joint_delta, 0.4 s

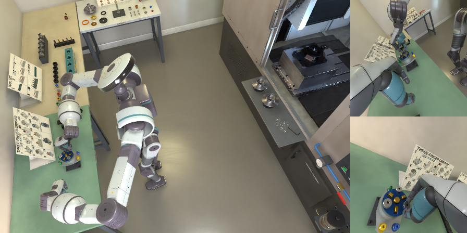R joints 73 32 -88 123 32 -104 106, 534 -6 154, 0 1 -100, 94 -35 -1, 9, tips 21 35 153, 24 75 155, 9 54 82. L joints 110 70 -122 106 126 -52 -70, 542 327 194, 1 0 -100, -6 100 0, 19, tips 22 -31 153, 23 -85 155, 9 -55 93. Torso joints 570. Base. Camera -76 993 1805, -11 -52 -84, -96 28 -5

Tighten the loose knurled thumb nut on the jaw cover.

R500500500499501500500499t500497500i501503500m500501500 Lt500500500i500500500m500500500 B500500500
